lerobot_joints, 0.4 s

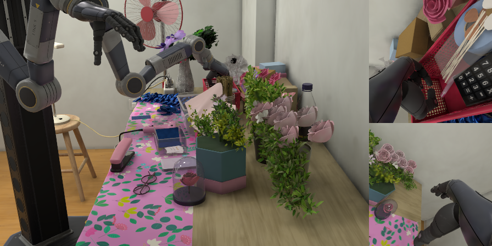R joints -25 52 5 104 -1 -101 -16, 544 -17 375, 34 2 -94, 80 52 30, 96, tips 15 -12 123, 21 106 124, 4 106 125, -13 107 122, -28 104 102. L joints 57 24 19 86 -14 -67 -25, 208 696 91, -32 19 -93, -52 -86 0, 0, tips 17 -34 107, 19 -54 108, 6 -44 66, -10 -41 59, -22 -41 53. Torso joints 536. Camera 1382 -586 547, -69 64 -33, 69 73 -4
{"right_j1.pos": -24.9, "right_j2.pos": 52.5, "right_j3.pos": 5.3, "right_j4.pos": 103.6, "right_j5.pos": -0.8, "right_j6.pos": -100.8, "right_j7.pos": -16.2, "right_grip.pos": 100, "right_thumb_x.pos": 14.9, "right_thumb_y.pos": -12.0, "right_thumb_z.pos": 123.1, "right_index_x.pos": 21.1, "right_index_y.pos": 105.6, "right_index_z.pos": 124.2, "right_middle_x.pos": 3.9, "right_middle_y.pos": 106.3, "right_middle_z.pos": 125.3, "right_ring_x.pos": -12.5, "right_ring_y.pos": 106.7, "right_ring_z.pos": 121.6, "right_little_x.pos": -28.1, "right_little_y.pos": 104.4, "right_little_z.pos": 102.2, "left_j1.pos": 56.9, "left_j2.pos": 23.9, "left_j3.pos": 19.0, "left_j4.pos": 86.2, "left_j5.pos": -14.1, "left_j6.pos": -67.0, "left_j7.pos": -25.4, "left_grip.pos": 0, "left_thumb_x.pos": 17.2, "left_thumb_y.pos": -33.9, "left_thumb_z.pos": 106.7, "left_index_x.pos": 19.2, "left_index_y.pos": -54.4, "left_index_z.pos": 107.6, "left_middle_x.pos": 6.5, "left_middle_y.pos": -44.1, "left_middle_z.pos": 66.3, "left_ring_x.pos": -10.2, "left_ring_y.pos": -41.4, "left_ring_z.pos": 59.3, "left_little_x.pos": -21.9, "left_little_y.pos": -40.5, "left_little_z.pos": 53.3, "t1.pos": 536.0}

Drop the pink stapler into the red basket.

{"right_j1.pos": -24.9, "right_j2.pos": 52.5, "right_j3.pos": 5.3, "right_j4.pos": 103.6, "right_j5.pos": -0.8, "right_j6.pos": -100.8, "right_j7.pos": -16.2, "right_grip.pos": 100, "right_thumb_x.pos": 14.9, "right_thumb_y.pos": -12.0, "right_thumb_z.pos": 123.1, "right_index_x.pos": 21.1, "right_index_y.pos": 105.6, "right_index_z.pos": 124.3, "right_middle_x.pos": 3.9, "right_middle_y.pos": 106.3, "right_middle_z.pos": 125.3, "right_ring_x.pos": -12.6, "right_ring_y.pos": 106.7, "right_ring_z.pos": 121.6, "right_little_x.pos": -28.1, "right_little_y.pos": 104.3, "right_little_z.pos": 102.2, "left_j1.pos": 56.9, "left_j2.pos": 23.9, "left_j3.pos": 19.0, "left_j4.pos": 86.3, "left_j5.pos": -14.1, "left_j6.pos": -67.0, "left_j7.pos": -25.4, "left_grip.pos": 14, "left_thumb_x.pos": 17.2, "left_thumb_y.pos": -26.8, "left_thumb_z.pos": 107.2, "left_index_x.pos": 18.1, "left_index_y.pos": -66.4, "left_index_z.pos": 107.6, "left_middle_x.pos": 6.5, "left_middle_y.pos": -43.8, "left_middle_z.pos": 72.7, "left_ring_x.pos": -10.2, "left_ring_y.pos": -40.2, "left_ring_z.pos": 65.0, "left_little_x.pos": -21.4, "left_little_y.pos": -40.5, "left_little_z.pos": 54.9, "t1.pos": 536.0}
